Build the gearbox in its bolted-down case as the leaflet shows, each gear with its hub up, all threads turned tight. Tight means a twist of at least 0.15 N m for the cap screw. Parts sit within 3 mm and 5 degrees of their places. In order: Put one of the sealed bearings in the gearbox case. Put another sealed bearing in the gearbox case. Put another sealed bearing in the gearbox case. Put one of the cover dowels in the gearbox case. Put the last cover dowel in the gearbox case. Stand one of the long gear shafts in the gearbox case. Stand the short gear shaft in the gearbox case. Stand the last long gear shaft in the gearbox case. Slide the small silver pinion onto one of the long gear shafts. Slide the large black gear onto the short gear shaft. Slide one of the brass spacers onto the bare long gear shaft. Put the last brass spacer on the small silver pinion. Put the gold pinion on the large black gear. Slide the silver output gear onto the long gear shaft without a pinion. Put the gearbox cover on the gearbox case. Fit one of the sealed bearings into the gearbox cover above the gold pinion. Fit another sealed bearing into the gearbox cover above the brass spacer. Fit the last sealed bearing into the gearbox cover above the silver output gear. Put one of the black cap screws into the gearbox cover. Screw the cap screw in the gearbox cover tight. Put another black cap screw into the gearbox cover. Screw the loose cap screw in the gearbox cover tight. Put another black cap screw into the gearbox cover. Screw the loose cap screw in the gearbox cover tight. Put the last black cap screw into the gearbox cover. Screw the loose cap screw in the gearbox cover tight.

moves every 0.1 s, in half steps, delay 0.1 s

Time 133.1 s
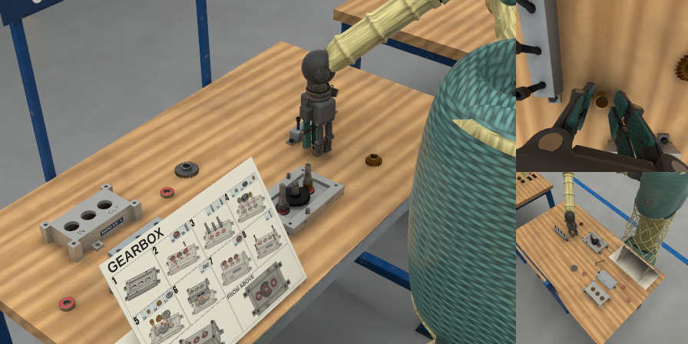C538 R532807678500600500559500419035e631682682

hold
R498498500502502500477
hold
R500498498500500500500
hold
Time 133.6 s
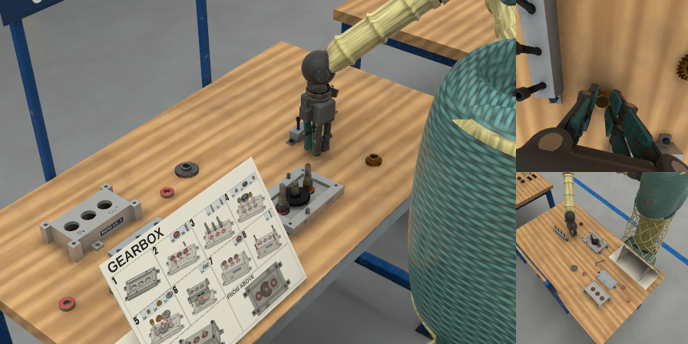C538 R532807678500600501559501419021e631682682

R500500498
hold
hold
R495480489e510498499
R491462477e508496499
R481452452
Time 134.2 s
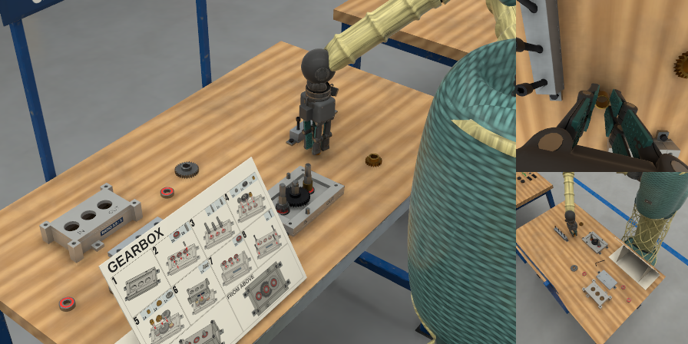C538 R531804676500600501559501419021e632682682

R474450431
R467446418
R466444414
R466444412
R466446412
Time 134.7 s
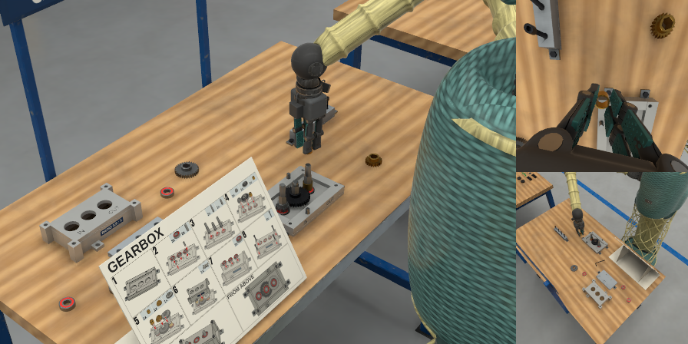C538 R524790657500600501559501419021e627676682

R466452410
R464458407e439474491
R463470405e431478490
R463480403e419480487
R464494409e419484487
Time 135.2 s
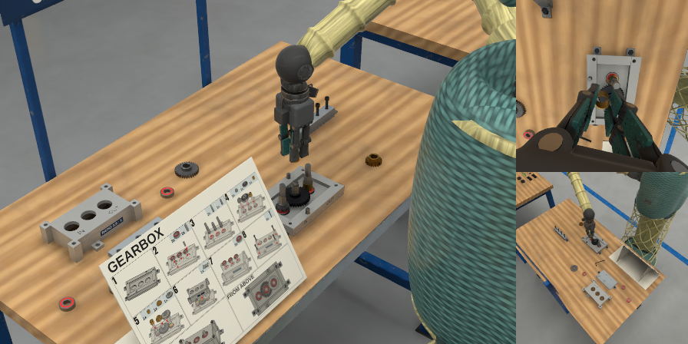C538 R513779629500600501559501419021e607666679

R467504418e423492487
R477508437
R485506458
R492504479
hold
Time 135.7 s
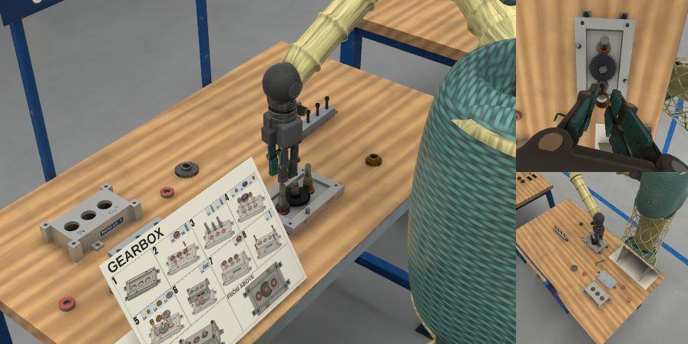C538 R507780615500600501559501419021e593665676

hold
hold
hold
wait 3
R498512498
R498526498
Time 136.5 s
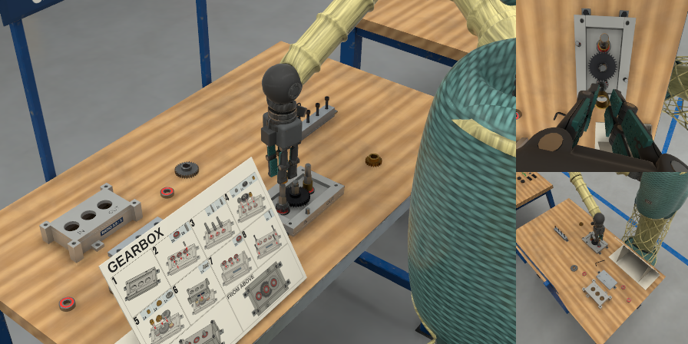C538 R507780615500600501559501419021e593665676

R498534498
R500532498
R500528500
R500522500
R500514498
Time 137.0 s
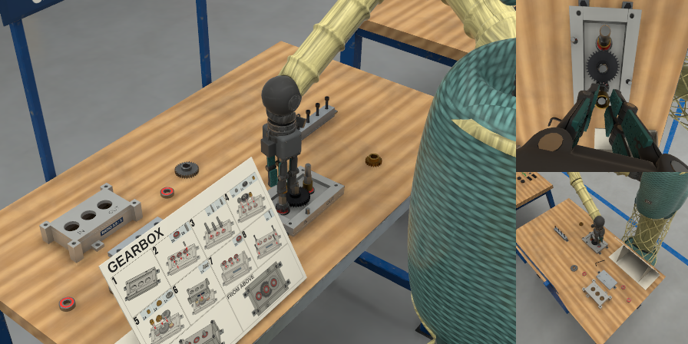C538 R507788614500600501559501419021e589668676

hold
hold
hold
R500500500
R500506500
R500508500
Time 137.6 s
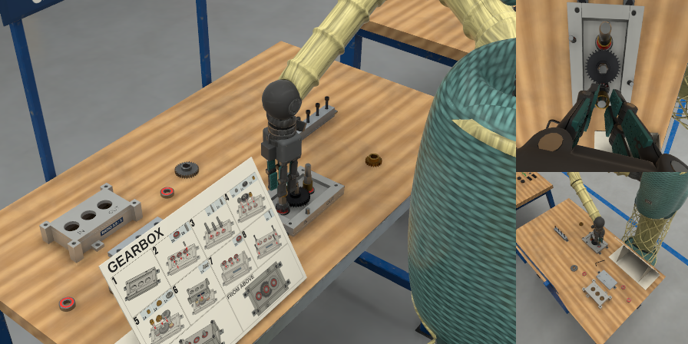C538 R507790614500600501559501419021e589669676

R500508498
R500508498
R500510498
R498510500
R500508500
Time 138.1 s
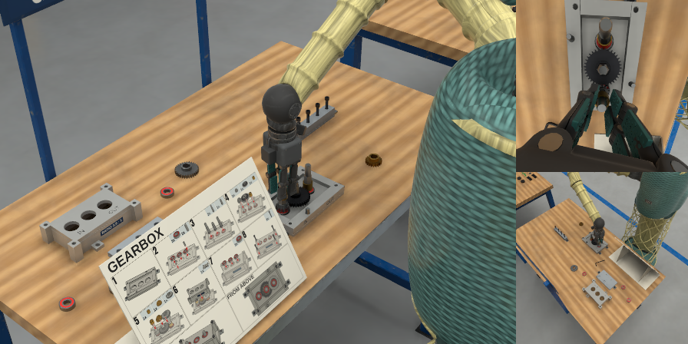C538 R507793614500600501559501419021e587670676

R500508498
R500510498
R500510498
R500508498
R500506500
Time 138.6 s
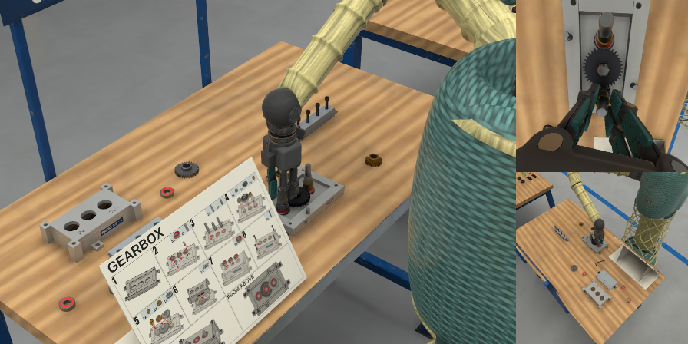C538 R507796614500600501559501419021e586672676

hold
hold
hold
R498500498500500500510
R498500498500500500509
hold
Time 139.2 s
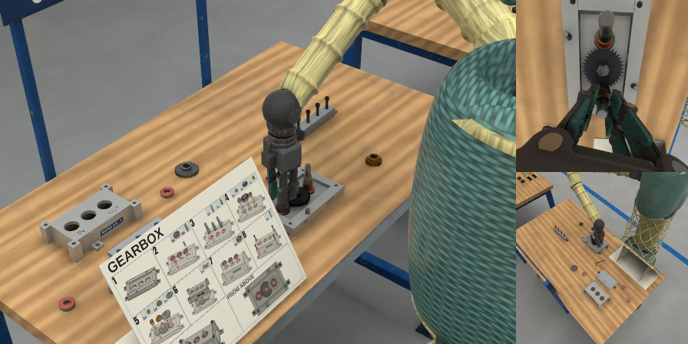C538 R507796614500600501559501419030e586672676

hold
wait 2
R502478500e512494501
R504454502e526482503
R517438512e546472505
R533436526500500498518e567472510
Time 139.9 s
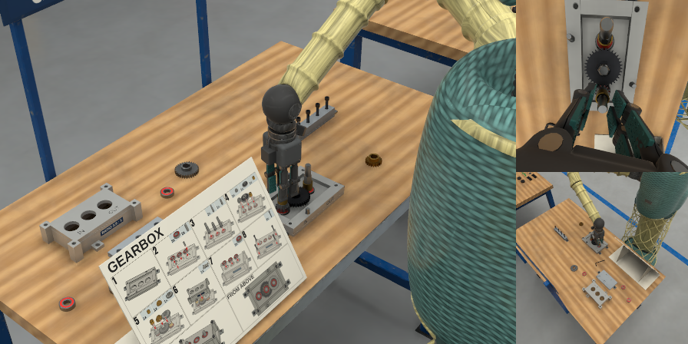C538 R508790615499600501559501419030e592669677

R553452544
R570474558
R579490567500500500500
R579494567
R579496565
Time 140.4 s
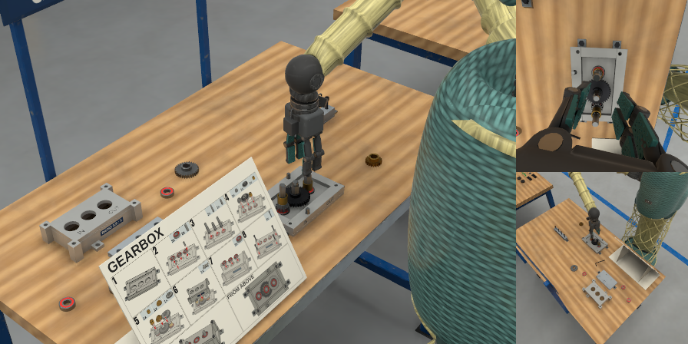C538 R524781629499600501559501419048e622669681

R577500563e629538501
R577506565
R579512567
R577520565
R573530563
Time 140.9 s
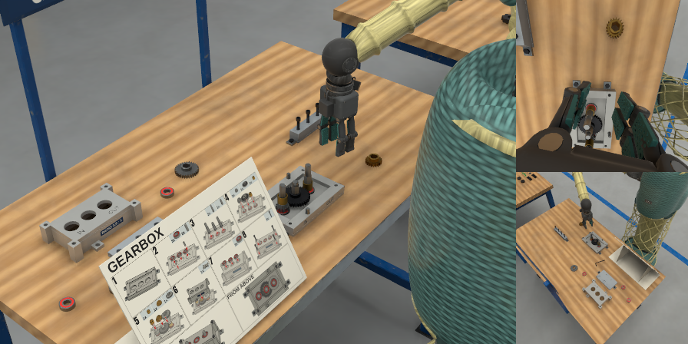C538 R545782647499600500559501419048e656681678

R572540561
R570546558
R563548551
R551546544
R539538533
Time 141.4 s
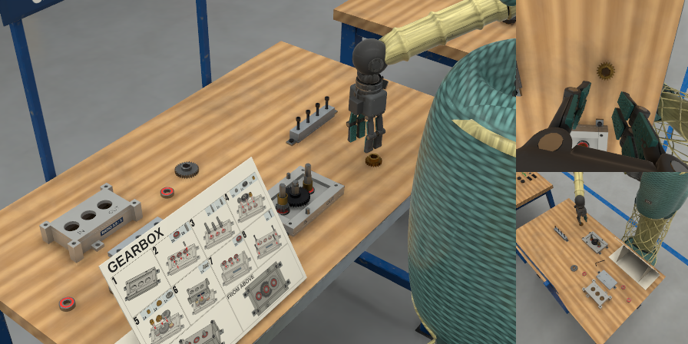C538 R562792662499600500559500419048e675693672

R526526521
R513512510
hold
R500500500
hold
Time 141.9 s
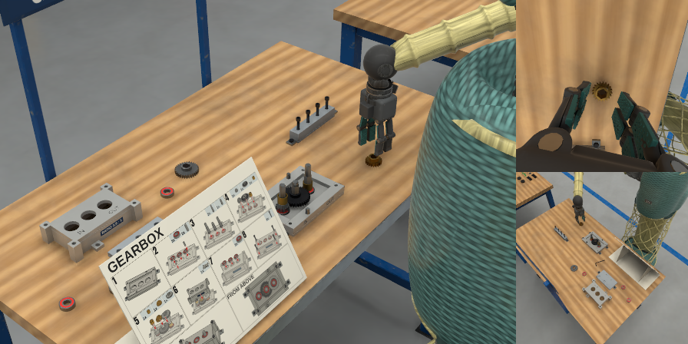C538 R568798667500600501559500419048e681698669

hold
hold
R500514498500500500489
R500530498
R500536500
R500532500
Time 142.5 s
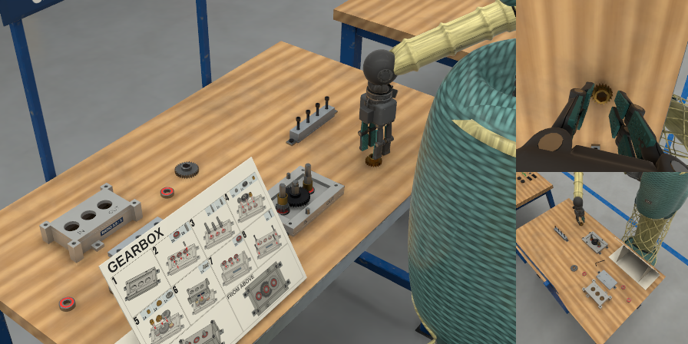C538 R568802667500600501559500419037e679697670

R500522498
R500512498
hold
hold
R500498498500500500478
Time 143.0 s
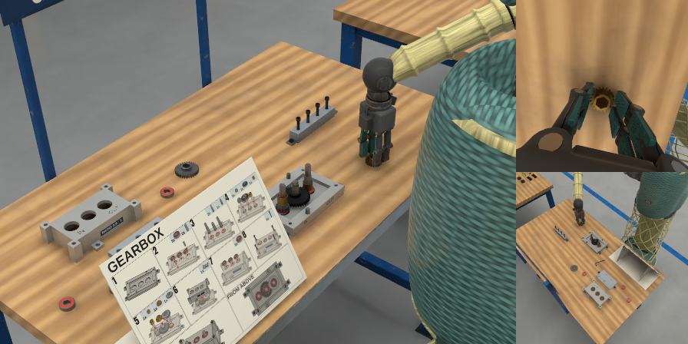C538 R568807667500600501559500419037e676696672

hold
hold
hold
R498500500
hold
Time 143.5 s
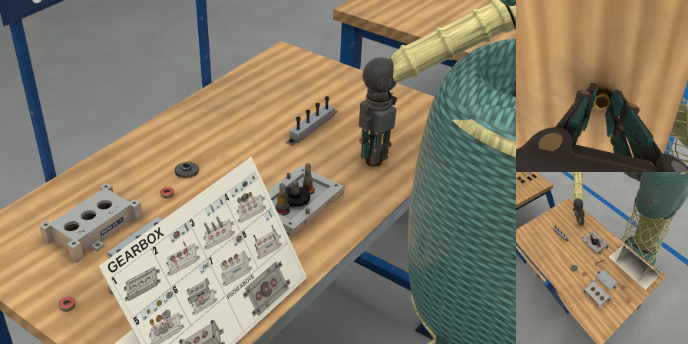C538 R569807667500600501559500419025e676696672

hold
R500500498
hold
R498496498
R493482489500502500500
R482466478
R465458456500506500500
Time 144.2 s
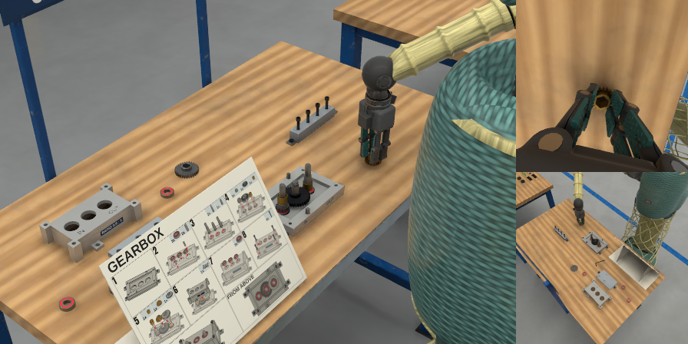C538 R567803665500600501558501419025e676695672

R447456436500510500500
R436458424500512500500e420452529
R435456420500512500500e410454526
R437456418500512500500e403454523
R437456420498512500500
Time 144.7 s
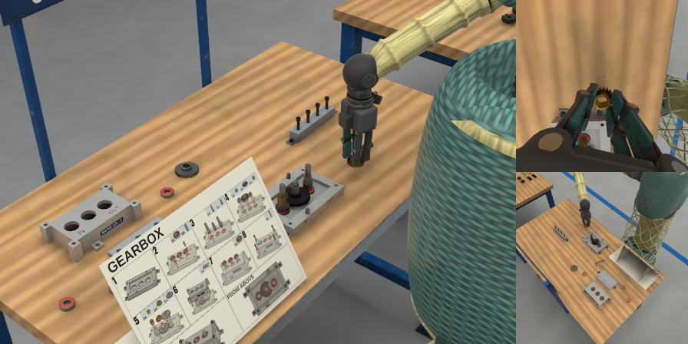C538 R551792646500600502549502413025e654683679

R436456422498512500500
R434458424498512500500
R430456426498512502500
R425456433500512502500
R414458458500512500500e396462494
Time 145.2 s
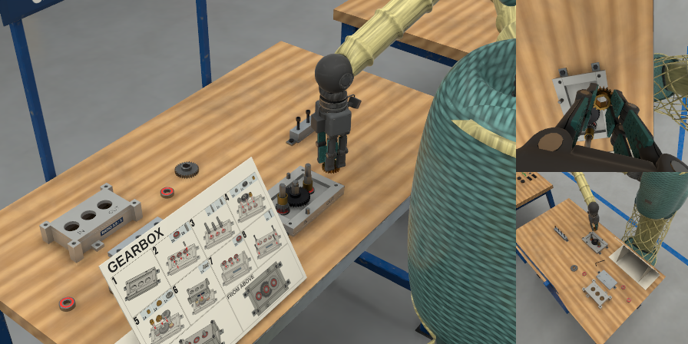C538 R535782627500600501540501408025e631672681

R406468481498510500500
R420500499498510500500
R445532508500510502500
R473544507500508502500
R494538503500506502500
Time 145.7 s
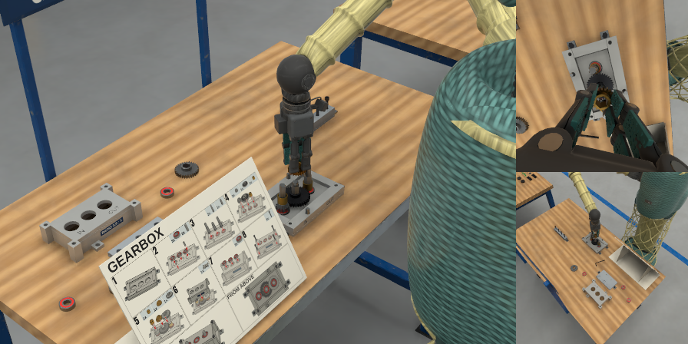C538 R515781624501600501531500405025e606666679

R500522500
hold
R500500500
hold
hold
hold
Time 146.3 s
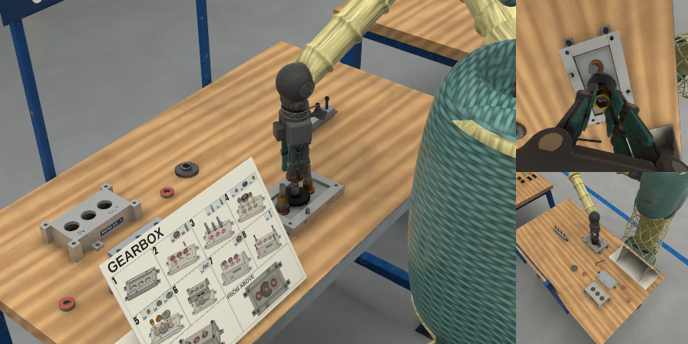C538 R515785624500600500529500404025e604668679

hold
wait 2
R500506498500494500500
R500514498500490500500
R500520498
R500520500500498500500
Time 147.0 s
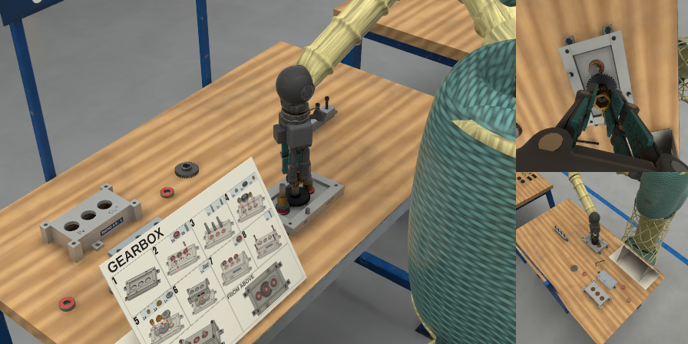C538 R515788624500600500533500406025e603669679

R502512500
hold
R500500498
hold
hold
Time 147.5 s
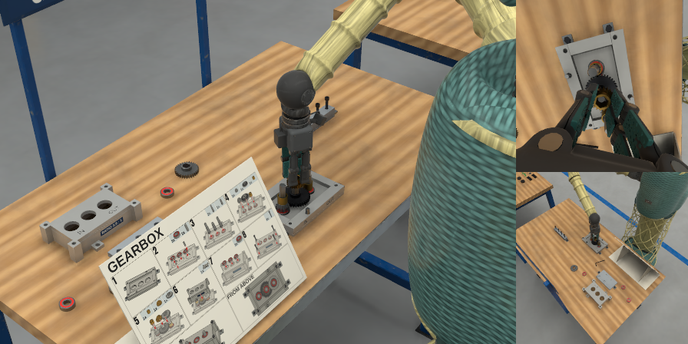C538 R515790624500600500534500406025e602670679

hold
R500500498
R500504498
R500508500
R500508500
R500508498
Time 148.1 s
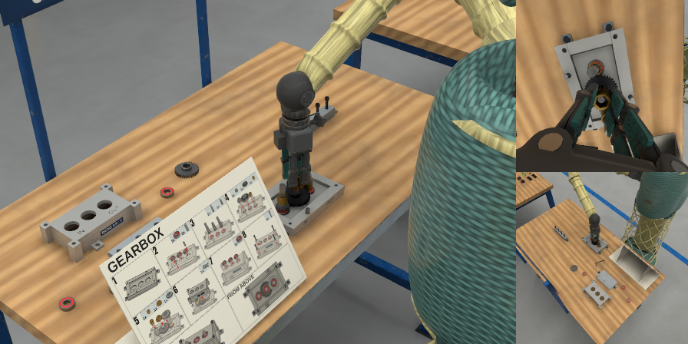C538 R515792624500600500534500406025e601671679

R500508498
R500508498
R498508498
R500508498
R500508500
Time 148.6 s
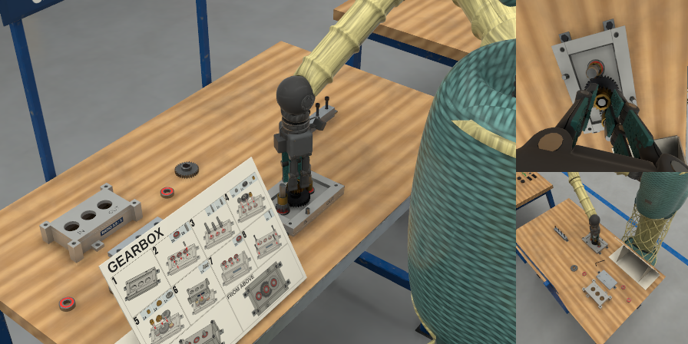C538 R515794624500600501534501406025e600672679

R500510500
R500510498
R500506498
hold
hold
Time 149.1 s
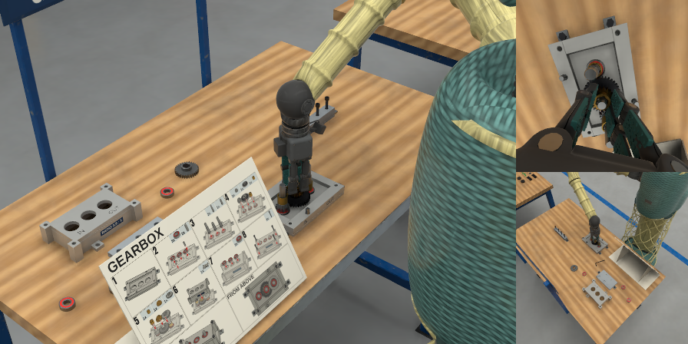C538 R515796624500600501534501406025e599673679

hold
R500500498500500500510
R500500498500500500508
hold
hold
hold
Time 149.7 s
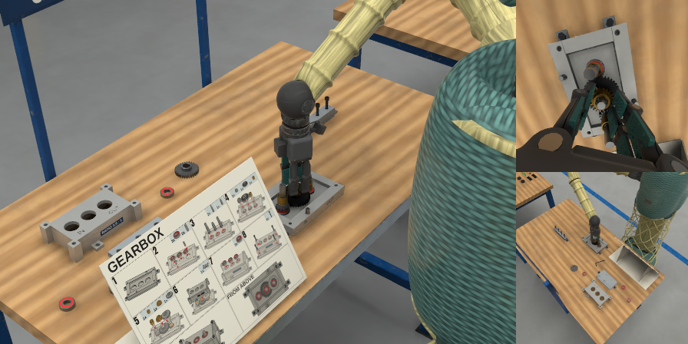C538 R515796624500600501534501406033e599673679

hold
R500478504e514496502
R497456512500500500515e524486501
R490448537e534480502
R481448562e534482500
R464442568e524480499
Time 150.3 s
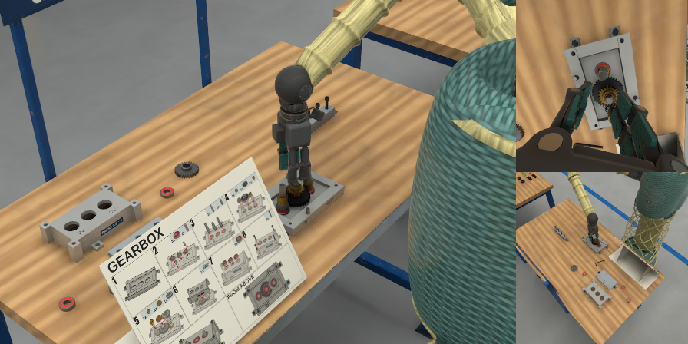C538 R514787630500600501534501406048e604670679

R451434559
R437430543
R426428528
R421432519
R417434519
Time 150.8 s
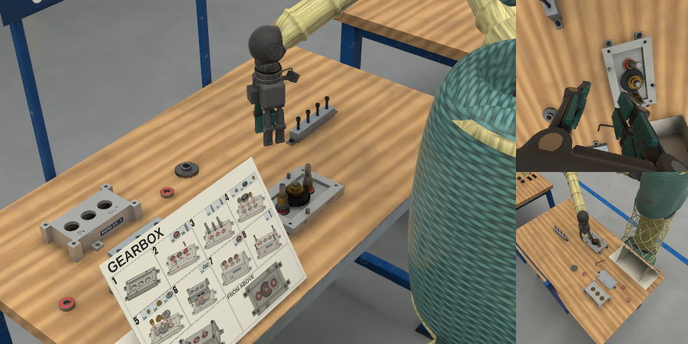C538 R498769642500600500534500406048e603663678

R413444520
R409454524
R403476525
R400498527
R408530530
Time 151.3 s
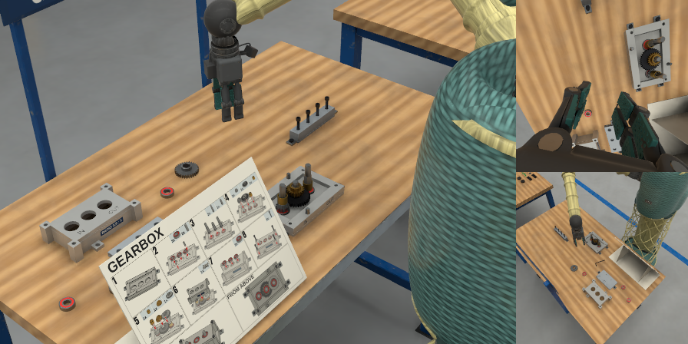C538 R471758649501600500534500406048e581659671

R418552529
R433574526
R443586524
R453596521
R461598520
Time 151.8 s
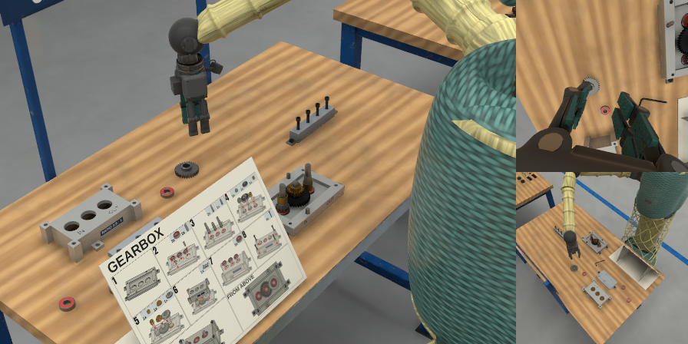C538 R454775656501600500534499406048e565669667

R470592519
R474582515
R481564512
R487544507
R496522504
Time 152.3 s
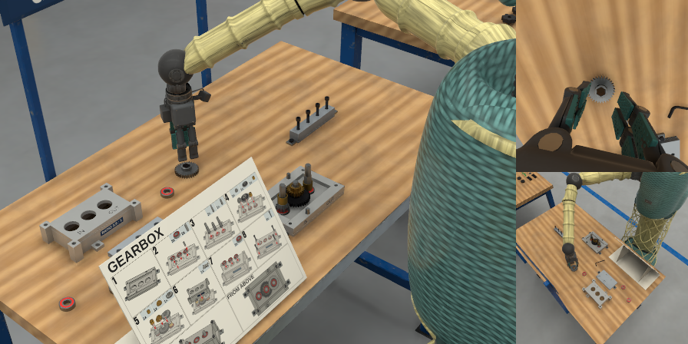C538 R446797660501600500534500406048e553685663

R500508500
hold
hold
hold
R502516498502500500490
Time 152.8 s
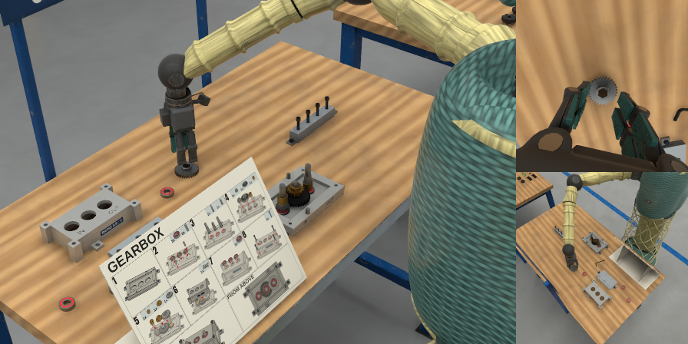C538 R445798660500600500534500406048e553685662

R504530498
R504536498500500500500
R502532500
R500522500
R500512498
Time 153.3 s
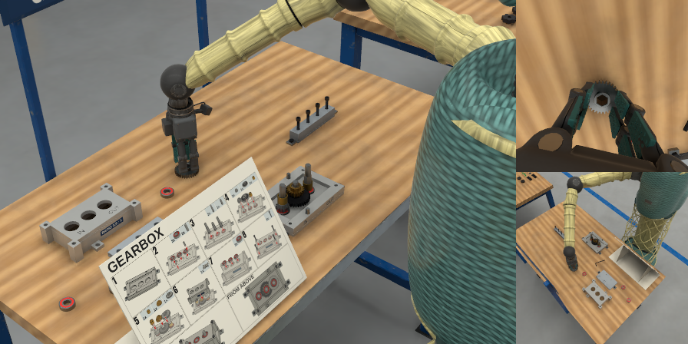C538 R446805661500600501534501406038e552689662

hold
hold
R500500498500500500477
hold
hold
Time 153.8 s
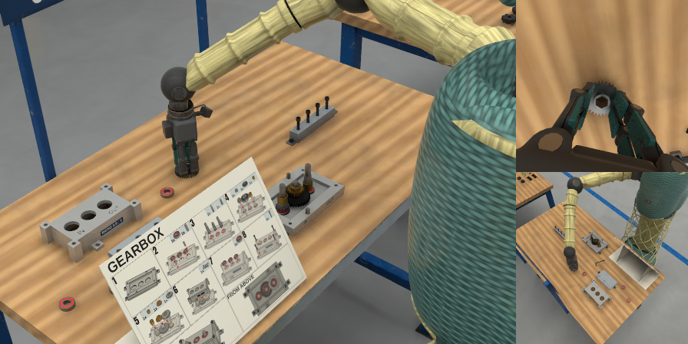C538 R446806660500600501534501406028e551690662

hold
hold
hold
R511482495500496500500
R525462491500492500500
R550450484500484500500
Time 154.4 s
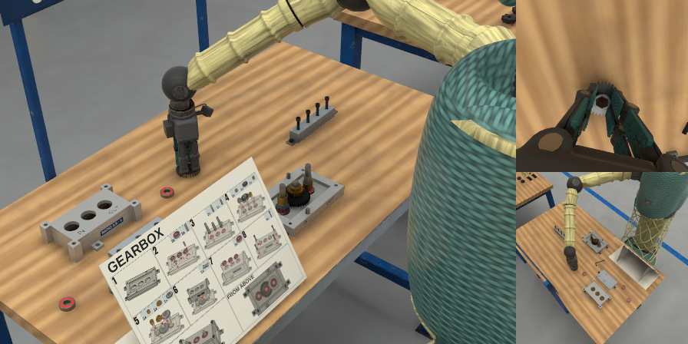C538 R448805660500600501536501407025e552689662

R573450474500478500500
R588450468500474500500
R592450466498472498500e583460534
R592450466498470498500e587466532
R592452468498470498500
